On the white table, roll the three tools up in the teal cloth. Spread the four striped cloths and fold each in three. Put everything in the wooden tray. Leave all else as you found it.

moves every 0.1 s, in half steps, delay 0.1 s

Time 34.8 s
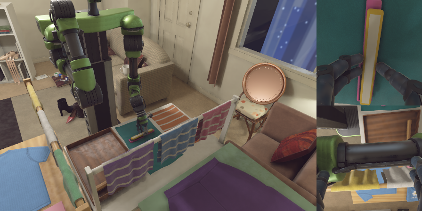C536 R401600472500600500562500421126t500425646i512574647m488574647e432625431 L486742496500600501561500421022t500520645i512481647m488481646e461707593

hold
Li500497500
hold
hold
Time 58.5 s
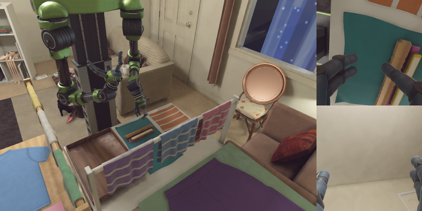C536 R450602464496409460409520464126t500425646i512574647m488574647e358681516 L481731527503600497570496428037t500528645i512473646m488473647e460668628

R548706544537492598500
R541696555512512608500
R542664559477530610500
R546622558444538606500
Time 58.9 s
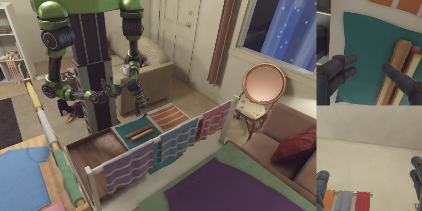C536 R459634470543428445411476461126t500425646i512574647m488574647e336673520 L481731527503600497570496428037t500528645i512473646m488473647e460668628

R555590556420536599500
R560572557409530595500
R562566556406522590500
R559568552407514589500
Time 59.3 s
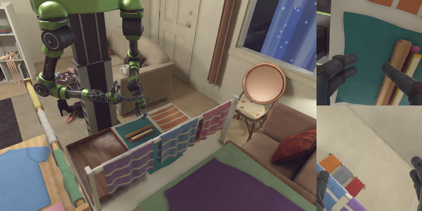C536 R468649478570439462435424500126t500425646i512574647m488574647e333672516 L481731527503600497570496428037t500528645i512473646m488473647e460668628

R554572546410508586500
R546580542415504586500
R537586540419498585500
R524592537423492584500
